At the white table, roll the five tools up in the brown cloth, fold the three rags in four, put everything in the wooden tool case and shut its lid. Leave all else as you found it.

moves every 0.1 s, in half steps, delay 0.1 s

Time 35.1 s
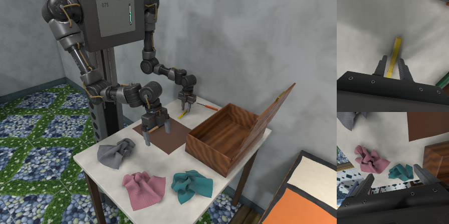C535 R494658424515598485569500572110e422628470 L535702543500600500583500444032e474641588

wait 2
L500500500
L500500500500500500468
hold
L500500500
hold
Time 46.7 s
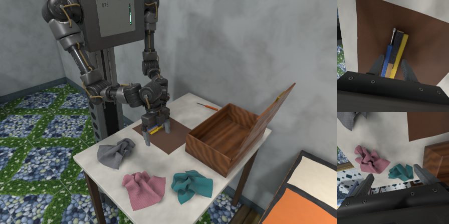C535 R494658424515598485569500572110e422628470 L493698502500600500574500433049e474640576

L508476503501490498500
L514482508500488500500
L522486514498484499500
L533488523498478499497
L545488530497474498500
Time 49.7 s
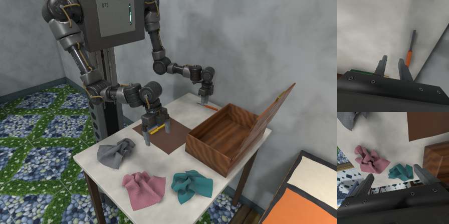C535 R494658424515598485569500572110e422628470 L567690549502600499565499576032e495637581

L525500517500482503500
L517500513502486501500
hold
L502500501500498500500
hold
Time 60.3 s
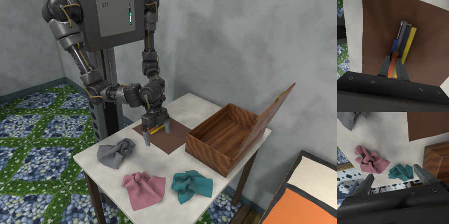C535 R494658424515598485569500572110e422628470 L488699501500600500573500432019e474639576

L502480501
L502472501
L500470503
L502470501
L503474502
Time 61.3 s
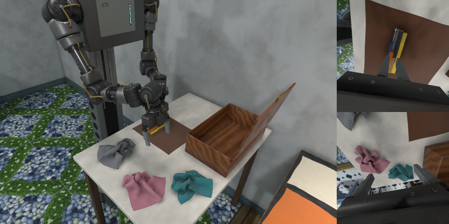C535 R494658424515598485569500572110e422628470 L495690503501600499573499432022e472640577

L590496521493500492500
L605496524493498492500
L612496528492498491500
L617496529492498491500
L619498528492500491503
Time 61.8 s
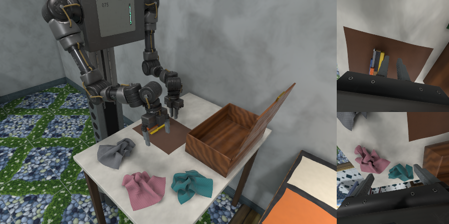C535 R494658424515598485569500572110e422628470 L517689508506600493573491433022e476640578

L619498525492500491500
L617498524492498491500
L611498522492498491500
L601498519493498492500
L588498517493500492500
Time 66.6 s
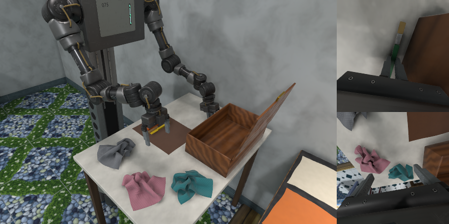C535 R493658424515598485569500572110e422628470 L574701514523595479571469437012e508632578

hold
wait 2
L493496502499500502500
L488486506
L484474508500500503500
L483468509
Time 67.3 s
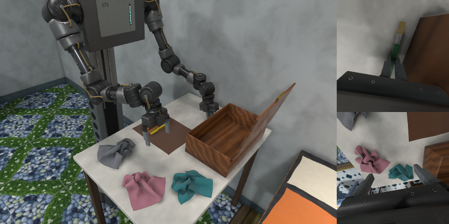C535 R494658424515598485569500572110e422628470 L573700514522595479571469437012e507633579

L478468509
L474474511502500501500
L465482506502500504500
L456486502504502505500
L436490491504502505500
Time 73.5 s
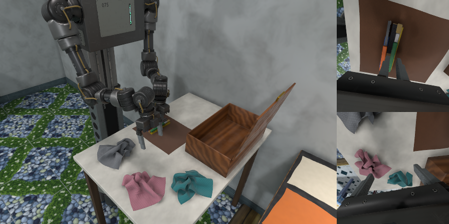C535 R486667429516597484560503580110e414633475 L493690497500600500573500432018e473639571

R473528519496484502500 L504496521501500498503
R473526519496484502500 L507498530
R475522523496482502491 L506498538500500500503
R477518527496480502500 L507498543
R476516532498478503484 L506498548
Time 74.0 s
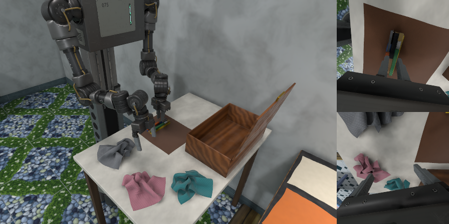C535 R479674434518597483546507589101e404637480 L494689505500600500573500432021e470640577

R476514535498474506500 L508498549
R475514539497470508493 L507498550500500500503
R477512543497466508500 L506498548
R476512547497464508492 L504498544
R480510550497462508500 L501498538
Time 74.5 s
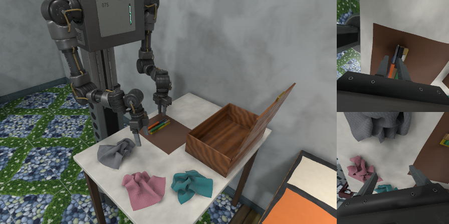C535 R474677443516597485524511596080e399638485 L496688515500600499573500432024e466640585

R480512553497460508493 L499500534
R482512554498460509500 L498500526
R482512557498460509493 L497502520
R482510557498460509500 L495502516
R483510555498462509492 L495502514
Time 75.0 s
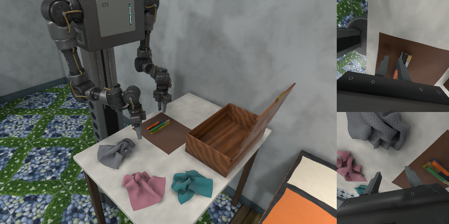C535 R469680456514598488490514599065e394640493 L496688522500600500573500432024e462640591

R484510553498464509500 L494504511
R486512552498466509493 L494506511
R487514550500470507500 L494506511
R488514549500474507497 L494506511
R491516548501478506500 L494508511
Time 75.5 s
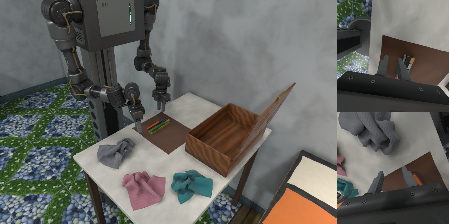C535 R466682469511599490461514591047e391640498 L494689525500600500573500432024e461640594

R491516548501480506496 L494510511
R494518548502480507500 L494510511
R495520549502480507497 L496510509
R497522550504482505500 L496510509
R497522550504482505496 L494510508
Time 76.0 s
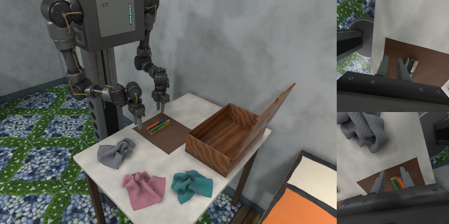C535 R464687481507599492445510583040e388640500 L493692528500600500573500432024e461640597

R498520552505482506500 L494510508
R500520550505484506497 L495510506
R499520547506486505500 L496508505
R500520543505486504496 L496508505
R501518541505486504500 L496508505
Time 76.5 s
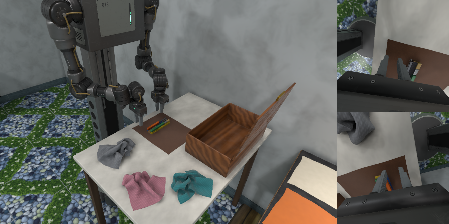C535 R464692493503600497434504575029e389640502 L492694529500600500573500432024e461640599

R502516537504488505497 L498508506
R500514533504490505500 L498506506
R501510526503492502500
R499506514 L499502502
R499502504
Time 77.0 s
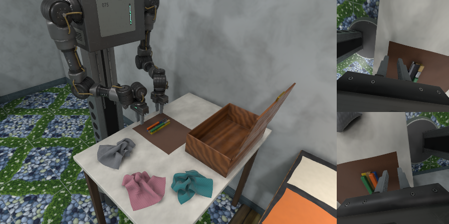C535 R464696501500600500427500568026e390640503 L492696531500600500573500432024e462640601

hold
R500500500
hold
R500502500 L500502500
R500508500 L500508500503500500500
R500516500 L500514500
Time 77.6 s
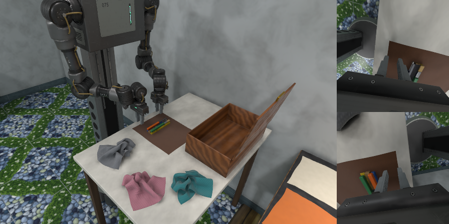C535 R464696502500600500427500569026e390640502 L491696531500600500573500432024e462640601

R500520500 L500520500
R500520500 L500520500
R500520500 L499522502
R500520503 L499518502
R500516500499500502500 L500516500
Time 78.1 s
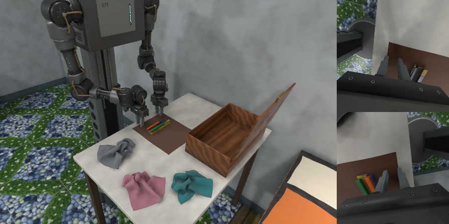C535 R464701502500600500427500568026e390640498 L491701531500600501573501432024e465640602

R498512499 L501510498
hold
hold
hold
hold
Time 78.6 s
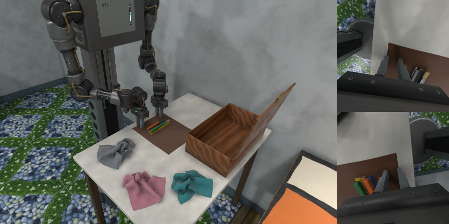C535 R464703501499600500427500568026e391640496 L491703531500600501573500432024e467640602

R502502501 L500502500
R502504501 L500504500
R500506500 L500506500
R500506500 L500506500
L500508500
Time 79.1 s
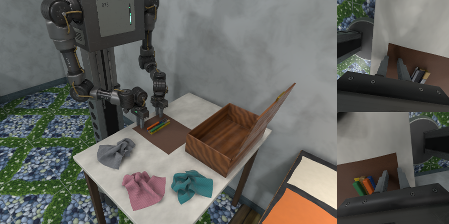C535 R464703502500600500427500568026e391640495 L491703531500600501573500432024e467640602

R500506500500500500495 L500506500500500500496
hold
hold
R500504497
R500504497500500500495 L500504500500500500495
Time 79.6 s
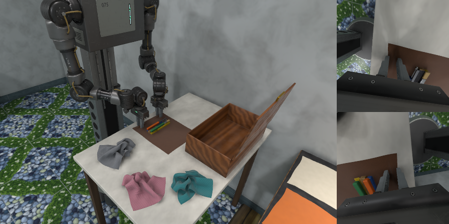C535 R464703502500600500427500568021e391640495 L491703531501600501573500432021e467640602

hold
R500504500500500500496 L500504500500500500496
hold
R500504500500500500496 L500504500500500500496
hold
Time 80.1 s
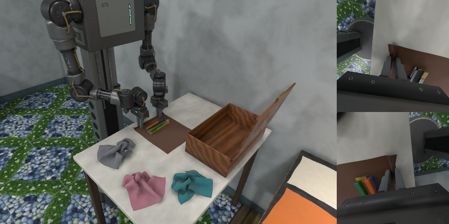C535 R464703502500600500427500568008e391640496 L491703531501600501573500432007e467640602

R500506497500500500497 L502504501502500501497
hold
R498504499 L500506500
L500506500500500500500
hold
R498506499
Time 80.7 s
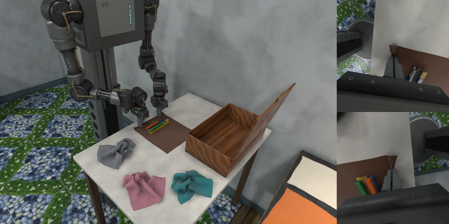C535 R464703502500600500427500568002e391640495 L491703531500600501573500432002e467640602

L502504501
hold
hold
hold
R498504499 L500506500
hold
hold
R498506499 L502504501
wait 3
L500506500
hold
hold
R498504499
L502504501
R498506499
hold
hold
L500506500
hold
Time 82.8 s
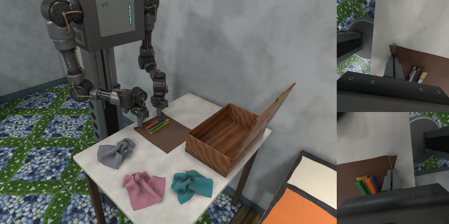C535 R464703502500600500427500568002e391640495 L491703531500600501573500432002e467640602

hold
hold
R498504499
L500504500
R498506499
hold
hold
L502506501
hold
hold
hold
L500504500
hold
R498504499 L500506500
hold
R498506499
hold
L500504500
hold
hold
L500506500
R498504499
hold
R498506499
L500504500
hold
hold
hold
L500506500
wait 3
Re492500501
hold
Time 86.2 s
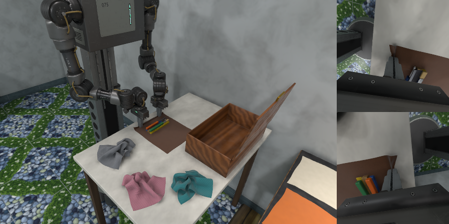C535 R464703502500600500427500568002e391640495 L491703531500600501573500432002e467640602

Re485502503
hold
Re486500502
hold
R497502500 L498502503
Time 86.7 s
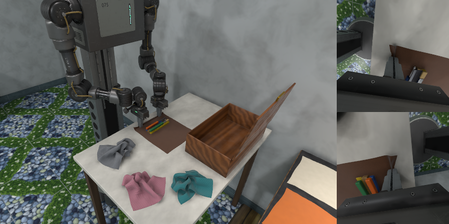C535 R464703502500600500427500568002e388641497 L491703531500600501573500432002e467640602

R495496504 L495496506
R494490505 L494492508
R494486505 L495486506497500500500
R495484504 L496484505
R497484500 L499484502
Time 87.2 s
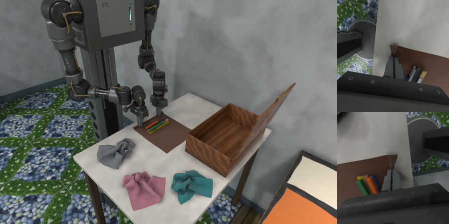C535 R463702502500600500427500568002e386641497 L491702532500600500573500432002e465640603

R501484498 L502486497
R504486495 L504486495
R505486494 L506486495
R508486493e504500498 L506484495
R508484493 L508484493
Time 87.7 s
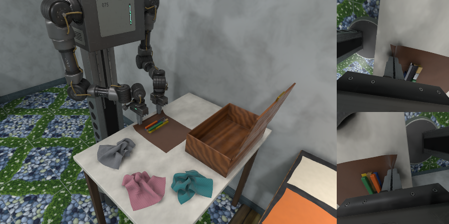C535 R463698502500600500427500568002e386640498 L491698531500600500573500432002e462639602

R509484492500500503500 L509484492
R511484488 L511484488503500500500
R515484487502500501500 L515484487503500502500
R515486487502500501500 L517486485503500502500
R517488485503500502500 L514488485503500502500
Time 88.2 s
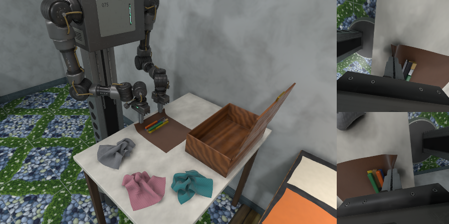C535 R466694500499600501427499568002e389640499 L493694529499600501573501432002e461640597

R515492484 L514490485
R517494485500500503500 L517494485502500501500
R517496485500500503500 L517496485
R518496483 L518496483502500501500
R515496484502500501500 L518496483502500501500
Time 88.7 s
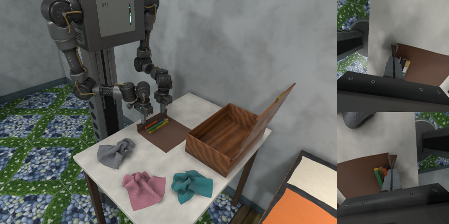C535 R470692496497600502427496568002e394640500 L497692525498600502573503432002e462640591

R514498485502500501500 L517498485503500502500
R515500487503500502500 L514500485
R515502487 L513502487502500501500
R514504488502500501500 L514504488500500503500
R513506487502500501500 L514506488
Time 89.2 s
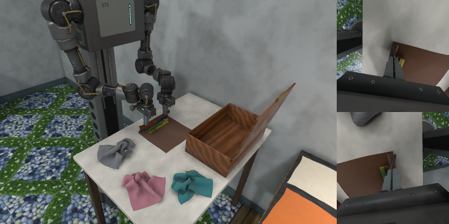C535 R474692492495600504427494568002e400639500 L501692521496600504573506432002e465640584

R511508488 L511508488502500501500
R511508488502500501500 L511508488502500501500
R510510490 L510510490
R509510492502500501500 L509512492502500501500
R508512493 L508512493
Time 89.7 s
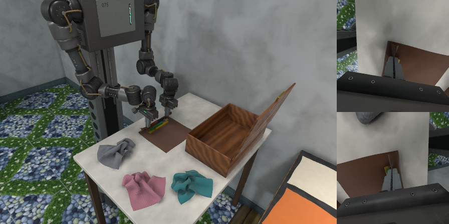C535 R477693490494600506427492568002e403638499 L504693519494600505573507432002e467640581

R508510493 L508510493502500501500
R504508495
hold
hold
hold
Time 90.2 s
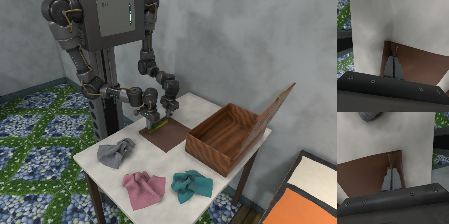C535 R478696488494600506427491568002e405638498 L505695517494600506573509432002e469640580

hold
hold
hold
R502500497 L502502497
R505498496 L504502495
R506498495500500503500 L505500494
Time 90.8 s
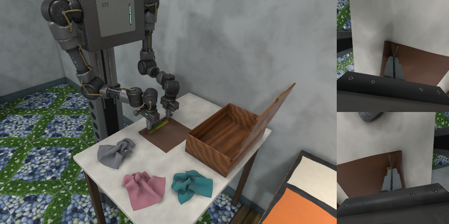C535 R478696488494600506427492568002e405638498 L506696517494600506573509432002e470640579

R506500495500500503508 L508498493500500500508
R508500493500500500500 L509500492498500499500
R509500492498500499518 L509500492498500499518
R509498492 L507500490498500499500
R509500492497500498505 L509500492498500499505
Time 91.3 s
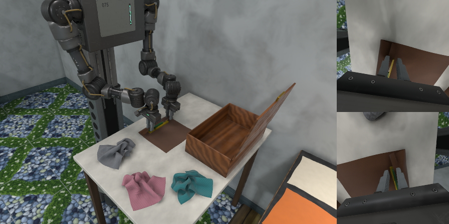C535 R480695486493600505427491568020e408637497 L508696515494600505573508432020e471640578

R509500492498500496500 L509500492497500498500
R510500490496500495500 L509500492496500495500
R511500488 L510498490
R511500488497500498500 L513500490497500498500
R513500487497500498500 L515500487497500498500
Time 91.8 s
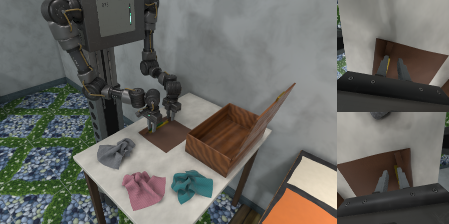C535 R483696484496600503427495568025e409637495 L510696513497600503573504432025e474640577

R515500487496500495500 L515502484495500496500
R515502487 L514502485
R513502487497500498500 L513502487497500498500
R511500488497500498500 L511500488
R510500490 L510500490498500496500
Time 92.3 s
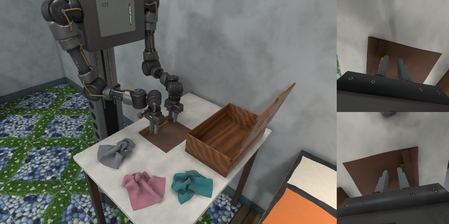C535 R486696480499600500427499568025e410636492 L513696509499600500573501432025e477639576

R506500495 L506500495
hold
hold
hold
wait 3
R500500500e509496492
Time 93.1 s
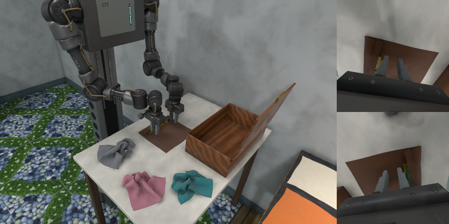C535 R487696480499600500427499568025e411636491 L514696509500600500573500432025e478639576

Re513496487
hold
Re513494490
hold
hold
